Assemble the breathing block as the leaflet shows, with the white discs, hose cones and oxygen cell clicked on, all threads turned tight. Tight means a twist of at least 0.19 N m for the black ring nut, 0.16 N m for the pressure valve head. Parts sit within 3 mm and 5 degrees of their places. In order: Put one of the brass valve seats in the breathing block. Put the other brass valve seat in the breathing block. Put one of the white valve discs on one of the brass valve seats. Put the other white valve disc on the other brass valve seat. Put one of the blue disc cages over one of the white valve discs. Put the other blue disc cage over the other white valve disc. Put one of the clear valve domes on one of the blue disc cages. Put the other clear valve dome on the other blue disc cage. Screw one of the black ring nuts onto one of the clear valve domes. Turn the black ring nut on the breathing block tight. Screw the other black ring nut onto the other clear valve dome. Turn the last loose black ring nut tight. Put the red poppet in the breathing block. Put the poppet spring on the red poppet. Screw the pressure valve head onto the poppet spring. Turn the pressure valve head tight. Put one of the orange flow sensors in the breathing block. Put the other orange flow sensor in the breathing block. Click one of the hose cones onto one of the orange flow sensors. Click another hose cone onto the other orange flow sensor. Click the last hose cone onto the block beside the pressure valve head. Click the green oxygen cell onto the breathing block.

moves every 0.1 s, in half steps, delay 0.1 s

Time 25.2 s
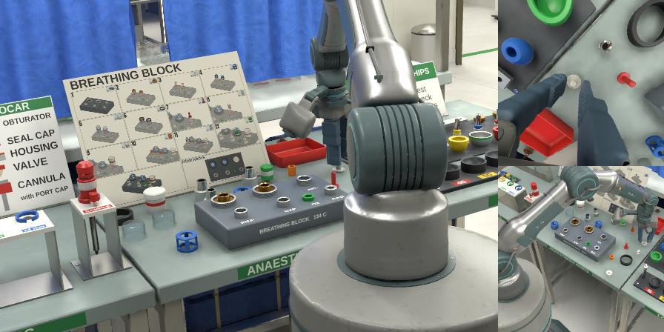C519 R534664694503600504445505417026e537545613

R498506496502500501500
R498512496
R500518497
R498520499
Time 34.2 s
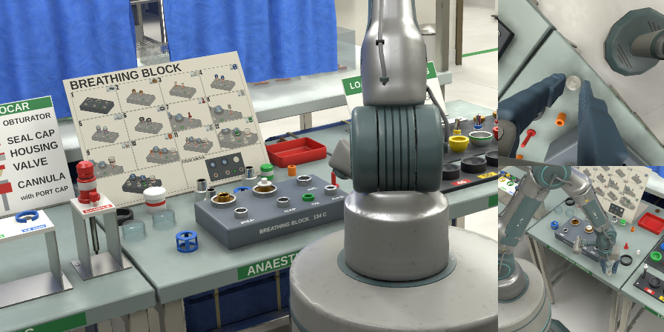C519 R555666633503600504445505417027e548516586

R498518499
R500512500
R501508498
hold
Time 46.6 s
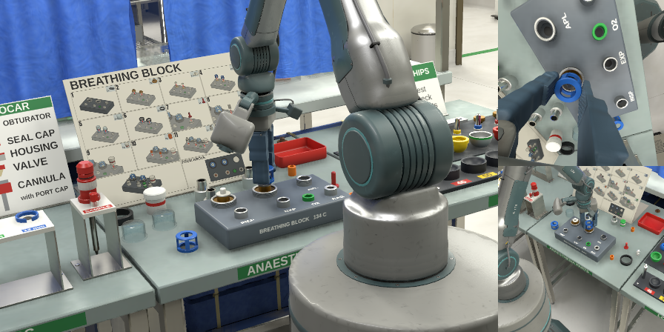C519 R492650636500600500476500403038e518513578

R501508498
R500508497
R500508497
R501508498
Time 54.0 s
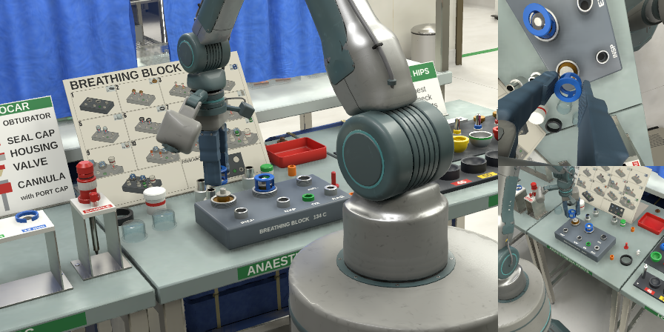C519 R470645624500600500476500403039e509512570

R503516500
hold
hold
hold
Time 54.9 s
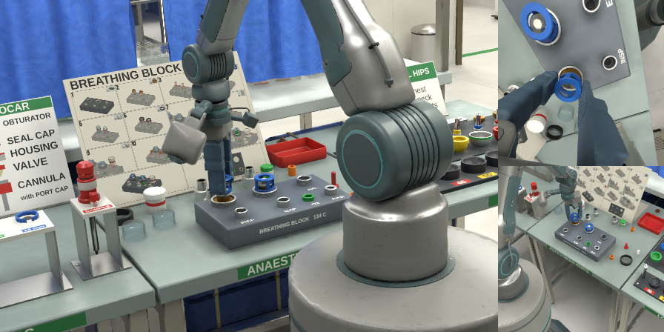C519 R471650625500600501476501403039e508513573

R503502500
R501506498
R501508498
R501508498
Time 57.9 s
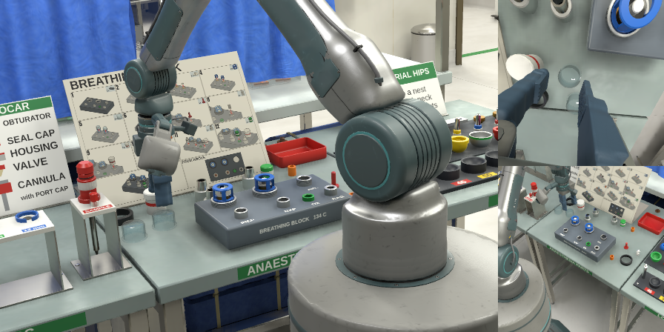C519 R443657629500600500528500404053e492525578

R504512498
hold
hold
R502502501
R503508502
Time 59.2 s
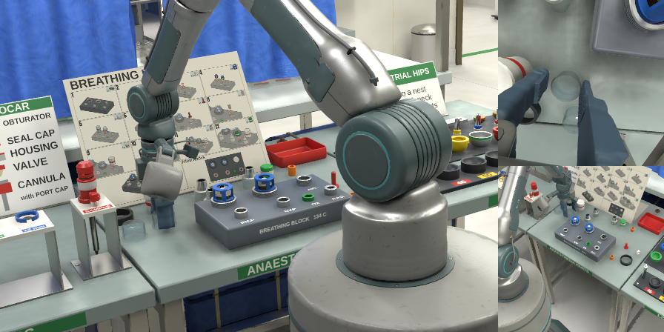C519 R443668629500600501528501404053e487532582

hold
R503496500500500500488
hold
hold
hold
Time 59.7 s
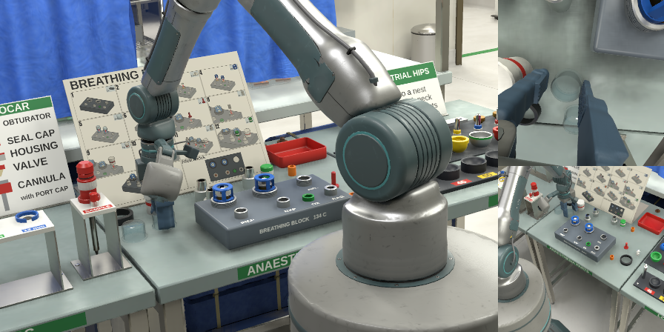C519 R443668629500600501528501404049e487532582

hold
hold
R501498498500500500496
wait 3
R504492498
R504482498
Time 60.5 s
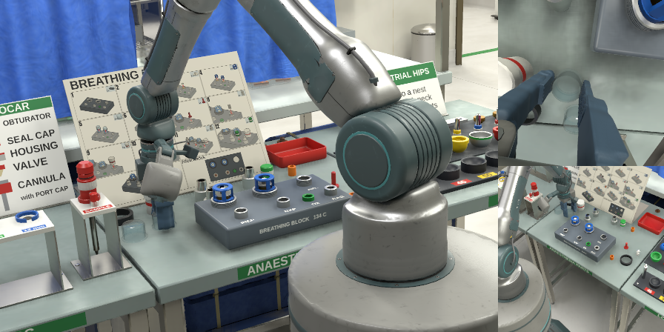C519 R443668629500600501528501404045e487532582

R506464499
R508446499500498500500
R521432498500496500500
R539428494500494500500
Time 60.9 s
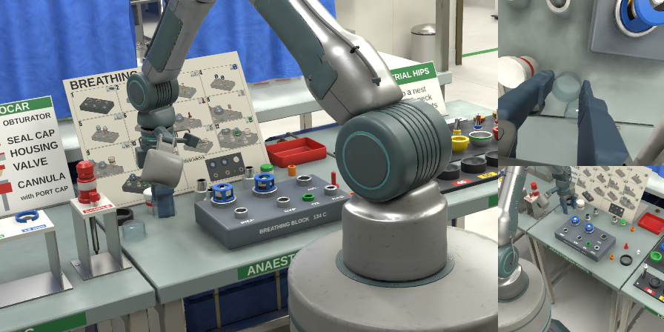C519 R444660629500600501529501404045e490528580

R557428492499492502500
R571432490500490500500
R581442490500488500500
R587460489500486500500
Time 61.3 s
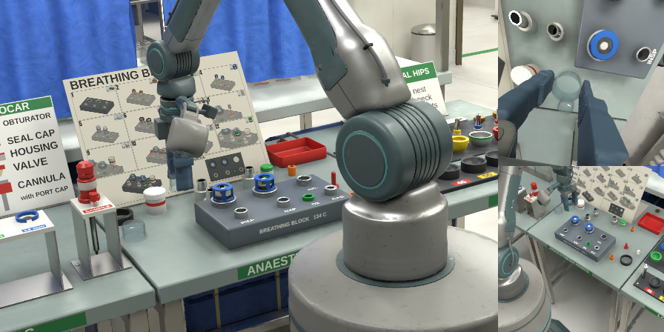C519 R456646628499600501535501406045e500517574

R586482491498488499500
R576502491500490497500
R555512493500492497500
R534514495501494498500
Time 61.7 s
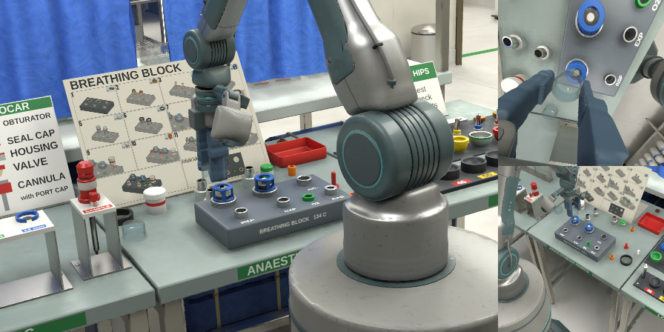C519 R472644626499600500543501410045e510511570

R516510499
hold
R501498498
hold
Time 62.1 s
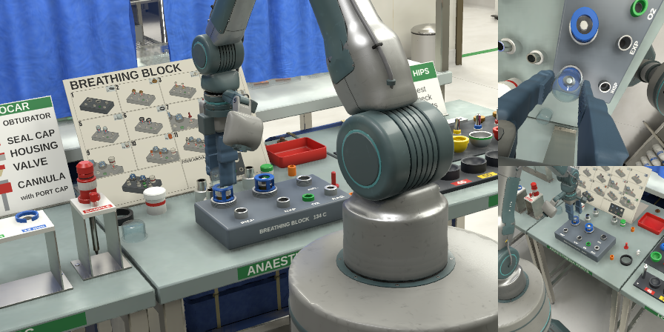C519 R475646626500600501545501410045e512511570

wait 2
R500500500
R500502500
R501506498
R501508498
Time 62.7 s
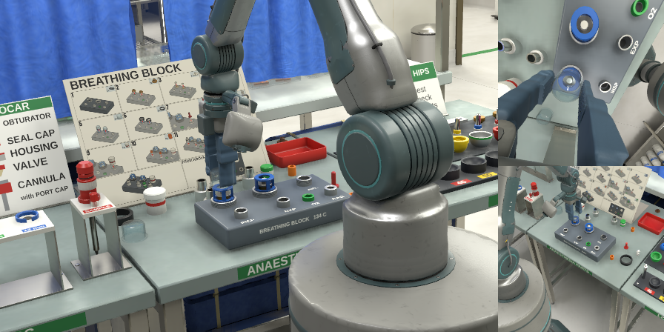C519 R475646626500600501545501410045e511511571

R501510498
R501508498
R501508498
R502508497
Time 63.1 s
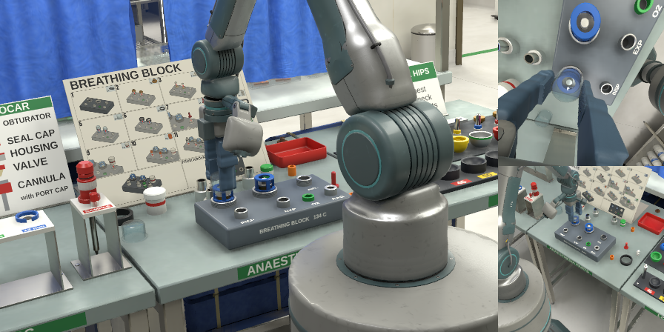C519 R475648626500600501545501410045e510512572

R502510497
R503510500
R503508500
R501508498
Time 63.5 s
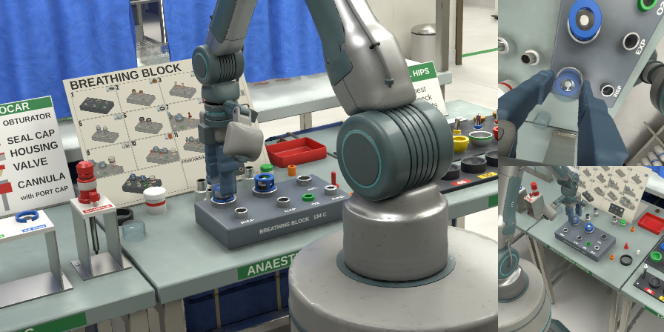C519 R475651625500600501545501410045e510513573

R501508498
R501506498
R501502498
R501500498500500500510
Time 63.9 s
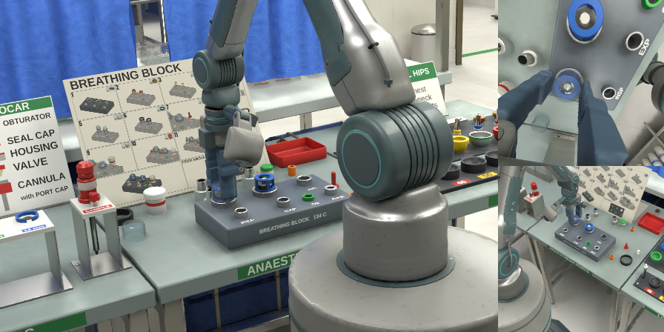C519 R475653625500600501545501410045e509514574

R501500498500500500507
hold
hold
hold
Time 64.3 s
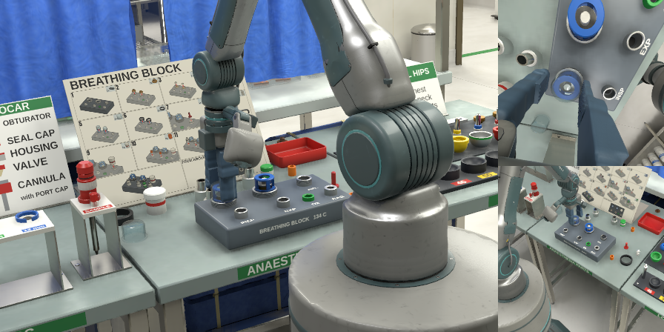C519 R475653625500600501545501410052e509514574

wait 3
R504490498
R502480497
R502462497
R500442497
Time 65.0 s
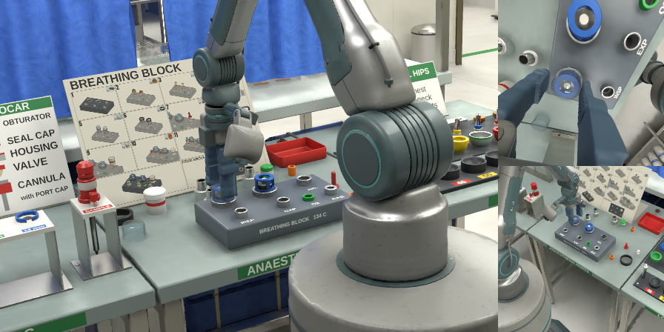C519 R475651625500600501545501410052e509513573

R488432496500496500500
R470434493500492500500
R445452490500488500500
R426478486500482500500
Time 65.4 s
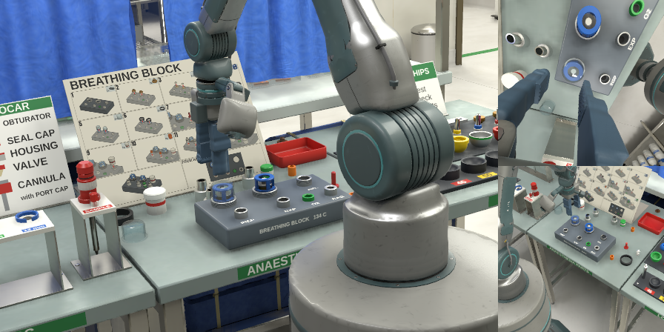C519 R472639625500600501547501412052e512509567

R412506485500480500500
R409526483499478502500
R409538483499478502500
R411544483499478502500
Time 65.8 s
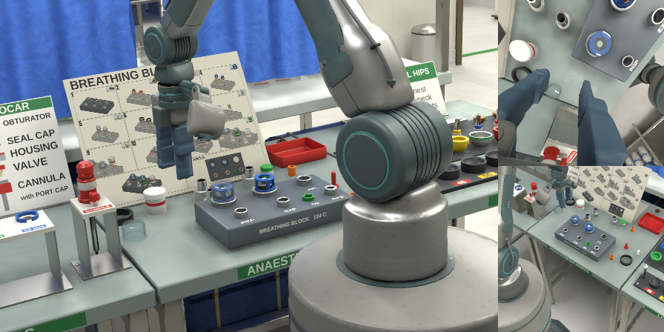C519 R452640622500600500560500420052e504512567

R417548484502480501500
R428550487500484503500
R445550490500488503500
R467550494500492503500
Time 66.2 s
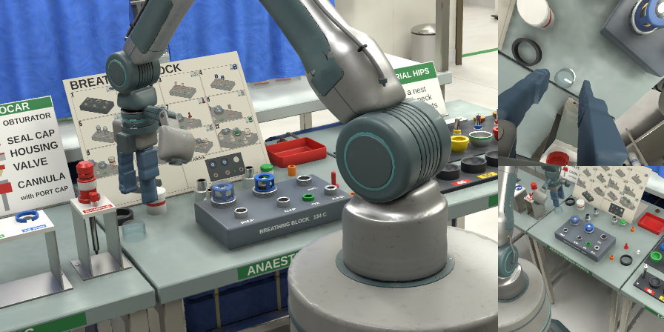C519 R435651619500600500570500429052e491521571

R485544497
R497530498
R501516498
R503504500500498500500
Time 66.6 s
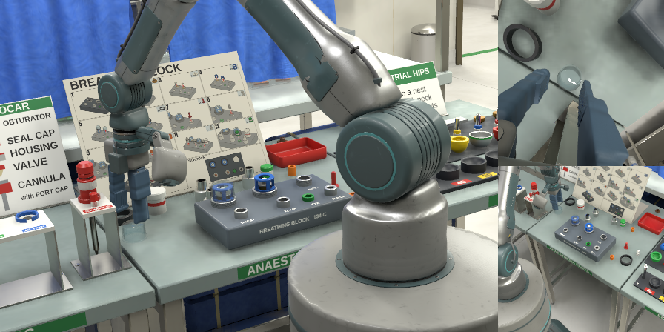C519 R432660618499600500572501431052e485527573

hold
hold
hold
R503502500
R503506500
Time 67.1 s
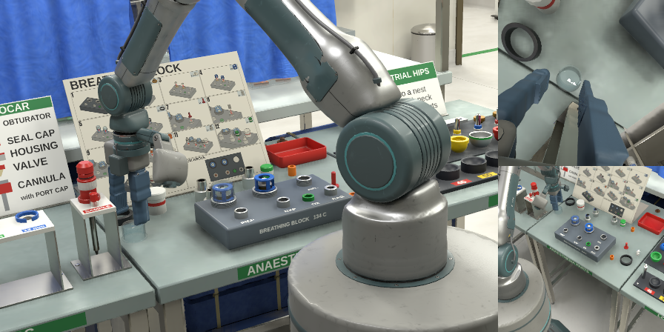C519 R432660618500600500573501431052e484528574

R501516498
R501522498
R501528498
R503526500
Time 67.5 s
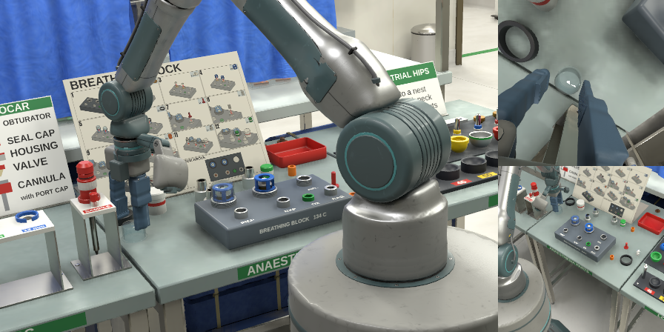C519 R432664618500600500573500431052e483530575

R503518500
R502510501
hold
hold
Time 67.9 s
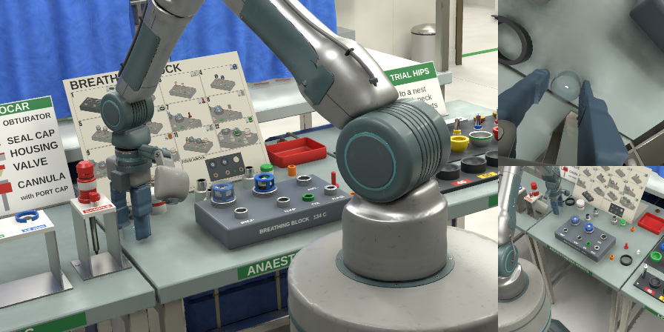C519 R432668618500600500573500431052e481532576

R501496498500500500489
hold
hold
hold
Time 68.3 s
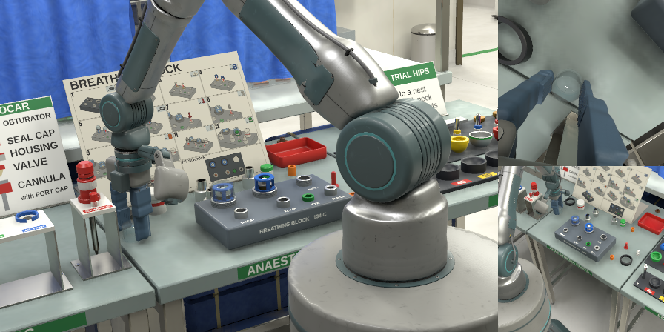C519 R432668618500600500573500431045e481532576

hold
R503496500502500501496
hold
hold
hold
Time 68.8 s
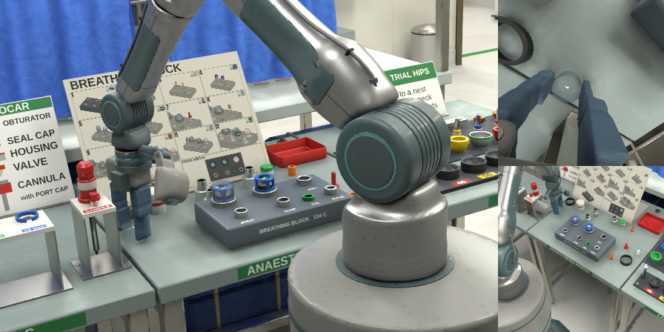C519 R432668618499600501573501431045e481532576

hold
R501486498
R503472500
R512452501500502500500
R524436505
R546428511499504502500
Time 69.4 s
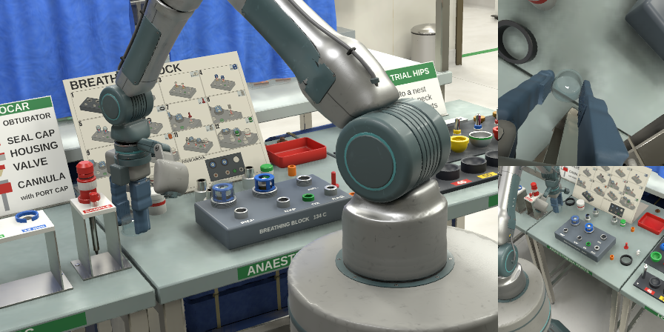C519 R432663619499600501572501431045e484529575

R567432517500506500500
R588438522498506499500
R596442525498506499500
R602450527500508500500
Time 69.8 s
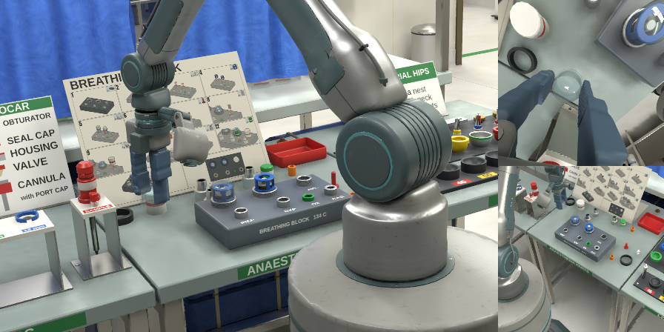C519 R445650622499600501570501429045e495519572

R603458528501508498500
R608472529501508498500
R611486531500508497500
R614496531500510497500
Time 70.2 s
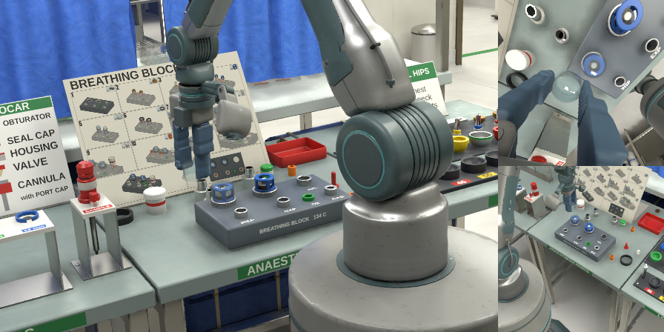C519 R466641628499600501566501425045e509512570

R612502529500510497500
R600512526501508498500
R584520521501506498500
R555520516501504498500
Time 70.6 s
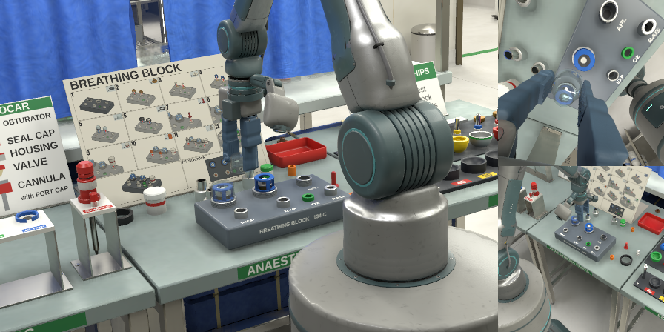C519 R488642634499600500561501421045e519510572

R531516508
R513508502
hold
hold
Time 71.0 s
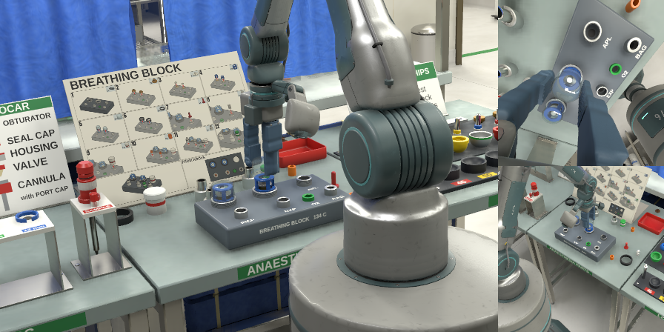C519 R497646636499600500560501420045e521511575

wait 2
R501500498
R501504498
R501508498
R501508498
